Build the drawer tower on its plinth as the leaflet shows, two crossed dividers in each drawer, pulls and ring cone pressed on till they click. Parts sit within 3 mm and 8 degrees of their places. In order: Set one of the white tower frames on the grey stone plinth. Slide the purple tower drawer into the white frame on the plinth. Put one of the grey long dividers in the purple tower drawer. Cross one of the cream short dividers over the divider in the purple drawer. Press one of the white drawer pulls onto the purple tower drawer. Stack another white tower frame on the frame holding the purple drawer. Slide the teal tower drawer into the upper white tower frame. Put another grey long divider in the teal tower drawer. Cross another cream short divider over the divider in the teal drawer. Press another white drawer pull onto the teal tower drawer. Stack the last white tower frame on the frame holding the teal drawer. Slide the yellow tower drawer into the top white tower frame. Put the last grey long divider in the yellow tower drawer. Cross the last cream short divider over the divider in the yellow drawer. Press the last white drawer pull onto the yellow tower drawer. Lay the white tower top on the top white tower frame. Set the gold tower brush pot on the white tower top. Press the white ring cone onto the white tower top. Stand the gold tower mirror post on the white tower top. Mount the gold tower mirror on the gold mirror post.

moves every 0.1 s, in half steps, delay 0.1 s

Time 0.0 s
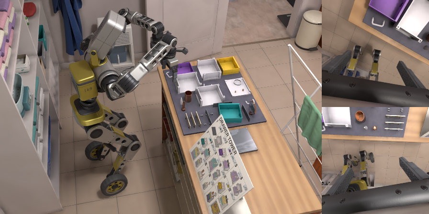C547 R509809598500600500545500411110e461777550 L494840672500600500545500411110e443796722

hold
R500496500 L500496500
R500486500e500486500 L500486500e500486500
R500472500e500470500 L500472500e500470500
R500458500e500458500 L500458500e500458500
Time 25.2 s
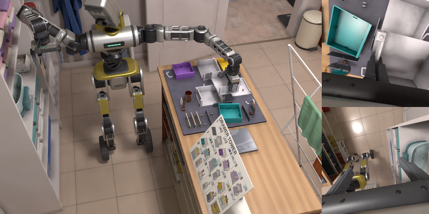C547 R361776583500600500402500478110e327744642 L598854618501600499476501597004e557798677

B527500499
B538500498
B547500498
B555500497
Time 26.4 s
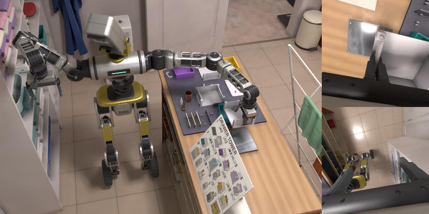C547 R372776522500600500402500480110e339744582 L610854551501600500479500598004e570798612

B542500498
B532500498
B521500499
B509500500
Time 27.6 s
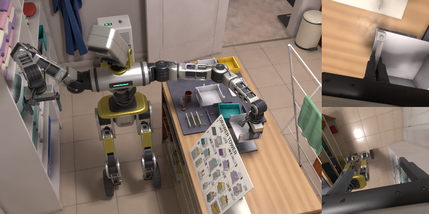C547 R376776502500600500402500481110e343744562 L614854530501600500480500598004e574798591

L504548506502496500500
L502556504
L500560502
L500556500500500500500
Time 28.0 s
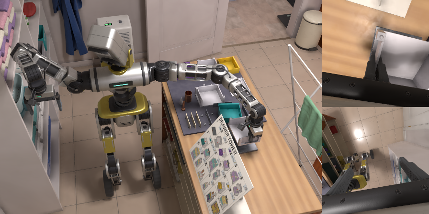C547 R376776502500600500402500481110e343744562 L615864531501600500478500597004e574800590

L500544500
L500530500
L498514500
hold
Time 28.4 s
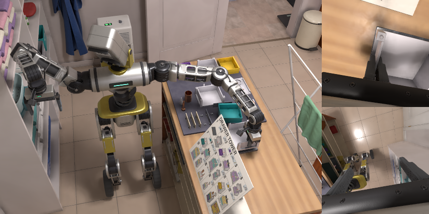C547 R376776502500600500402500481110e343744562 L615874531501600500478501597004e574803589

L500498502
hold
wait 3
L498498502
hold
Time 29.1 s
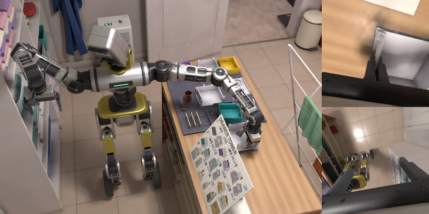C547 R376776502500600500402500481110e343744562 L615874531501600500478500597004e574803589

hold
L500498500
hold
L500500500
L500506500502500502500
L500510502
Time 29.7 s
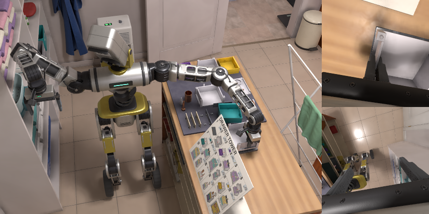C547 R376776502500600500402500481110e343744562 L615875531501600500478500597004e574803589

L500510502
L500508502502500500500
L500508500
L500506500
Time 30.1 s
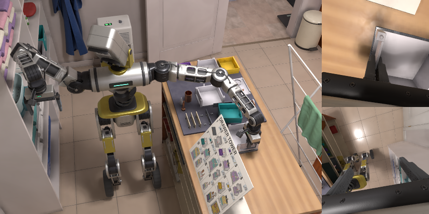C547 R376776502500600500402500481110e343744562 L615877531500600500478500597004e574804588

hold
hold
hold
L498500500500500500514
hold
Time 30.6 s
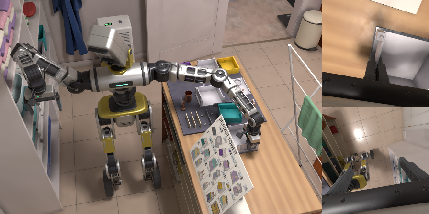C547 R376776502500600500402500481110e343744562 L615878531500600500478500598004e574804587

hold
hold
hold
hold
L500478500
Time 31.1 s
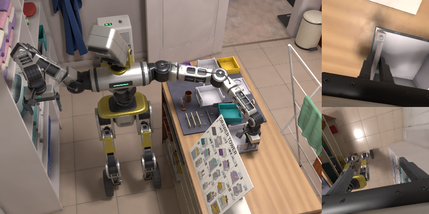C547 R376776502500600500402500481110e343744562 L615878531500600500478500598018e574804587

L500456500
L500438500
L502432502500500500512
L500440500
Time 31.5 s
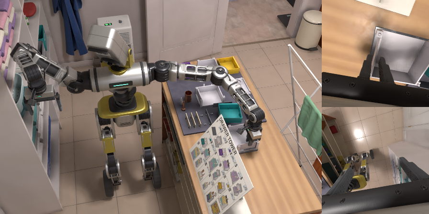C547 R376776502500600500402500481110e343744562 L615868531500600500478500598018e574802589

L500456500
L500476500
hold
hold
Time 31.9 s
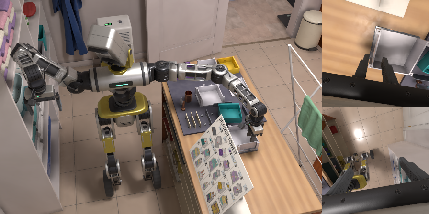C547 R376776502500600500402500481110e343744562 L615860531500600500478500598030e574800591

L500500500
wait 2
B498500500
B492500500
B484500500
B476500500
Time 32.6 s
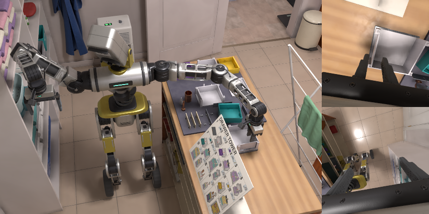C547 R376776503500600500402500481110e343744563 L615860532500600501478500598030e574800592

B468500501
B461500501
B454500501
B448500501
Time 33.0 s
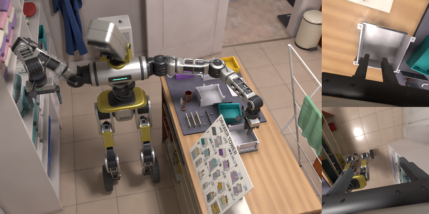C547 R374776515500600500402500481110e340744576 L612860545500600500478500597030e572800605

B442500501
B437500501
B433500501
B431500501
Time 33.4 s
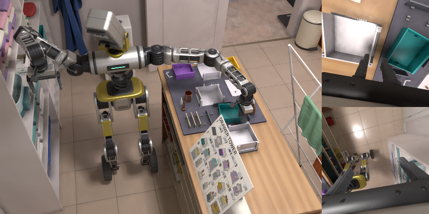C547 R369776539500600500402500480110e336744599 L608860569500600500477500597030e567800629

B429500501
B428500501
B428500501
B428500501
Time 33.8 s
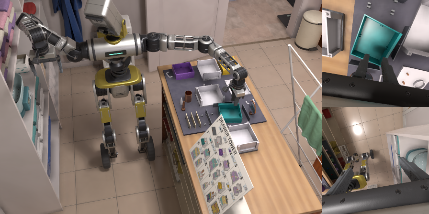C547 R363776569500600500402500480110e330744628 L602860600500600500477500597030e561800659

B430500501
B433500501
B437500501
B441500501
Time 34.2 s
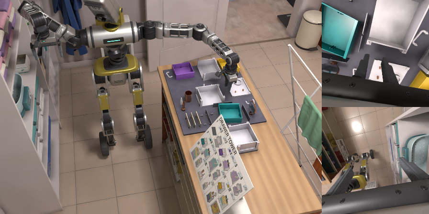C547 R358776598500600500402500480110e324744657 L596860630500600500477500597030e555800688

B446500501
B453499501
B460499501
B467500501
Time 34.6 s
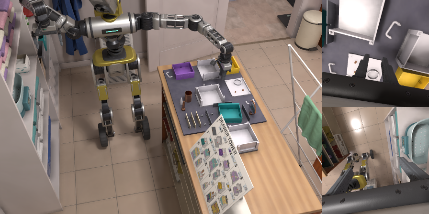C547 R353776621500600500402500480110e319744680 L592860653500600500477500597030e550800712

B474501500
B482500500
B490500500
hold
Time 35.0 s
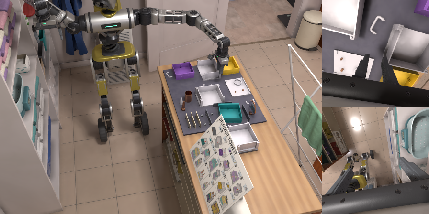C547 R351776632500600500402500479110e317744691 L590860665500600500476500597030e548800723

hold
hold
hold
hold
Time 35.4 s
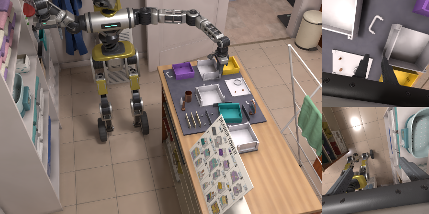C547 R351776632500600500402500479110e317744692 L589860665500600500476500597030e548800724

L490500502500486502500
L480500502498470504500
L470498504496452506500
L462498504496438508500
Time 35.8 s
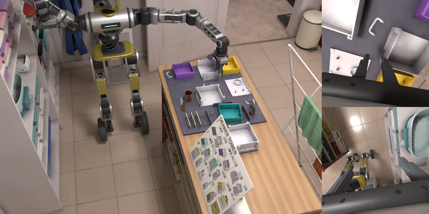C547 R351776632500600500402500479110e317744692 L587860665499600500467500594030e548800725

L456498506494430508500
L454498504494428508500
L454498504492426508500
L456498504492426506500
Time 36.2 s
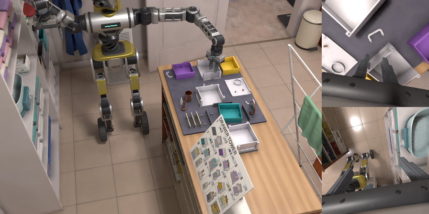C547 R351776633500600500402500479110e317744692 L578859666495600494426500568030e548800734

L456498506490426506500
L456496504490426504500
L458496504490426504500
L458498504490426502500
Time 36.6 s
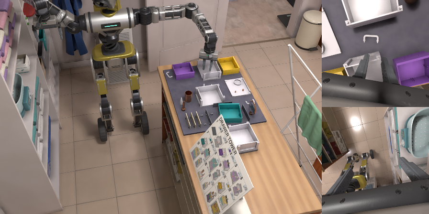C547 R351776633500600500402500479110e317744692 L569859667497599485402501520030e546799744

L460498506490426500500e490502538
L460498506490426498500e492502532
L460498506490426496500e494502524
L460498506490426496500e496498514
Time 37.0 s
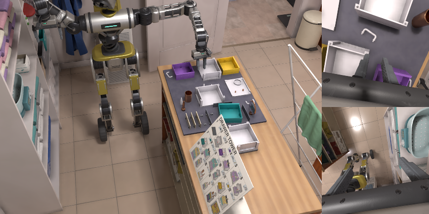C547 R351776633500600500402500479110e317744692 L560858669508597479406501467030e544799751

L460498508492426496500e500500504
L462496510492426494500e504500494
L462498510492426492500e506502482
L460498510494426492500
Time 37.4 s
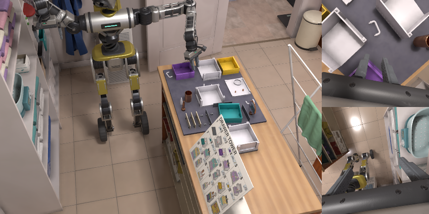C547 R351776633500600500402500479110e317744692 L552858670524595481436500423030e544799753

L460498512496426492500
L460498512498426490500
L462498512500430490500
L464500512500436492500
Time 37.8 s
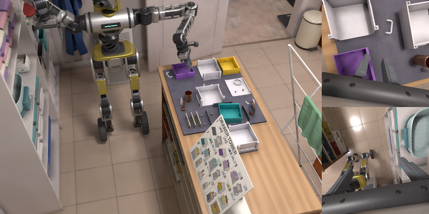C547 R351776633500600500402500479110e317744692 L543857673537593494485500401030e546800744

L472516510500452494500
L482532506500470496500
L492540504500486498500
L498538502
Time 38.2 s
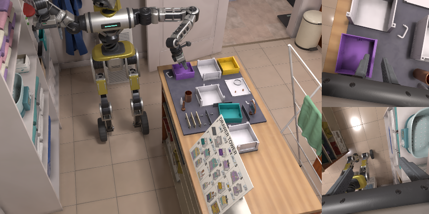C547 R351776633500600500402500479110e317744692 L537860675542591509521500402030e548801734

L500524502
L500508500500500502500
hold
hold
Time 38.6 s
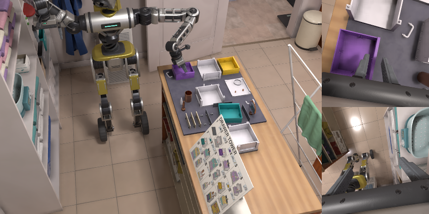C547 R351776633500600500402500479110e317744692 L537866675541591509523500403030e548802733

hold
hold
L500500498
hold
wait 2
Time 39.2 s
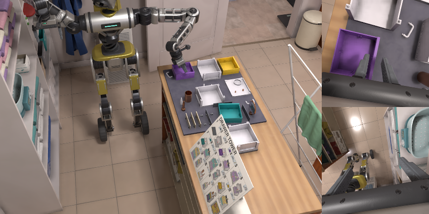C547 R351776633500600500402500479110e317744692 L537865675541591509523500403030e548802733

L500514500
L500528500
L500540500
L500542500
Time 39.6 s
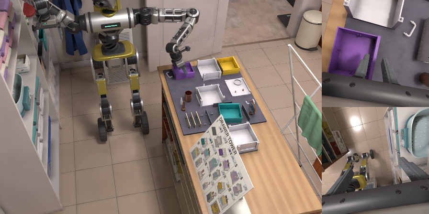C547 R351776633500600500402500479110e317744692 L537869675541591509523500403030e548803732

L500534500
L500524500
L500512500
hold
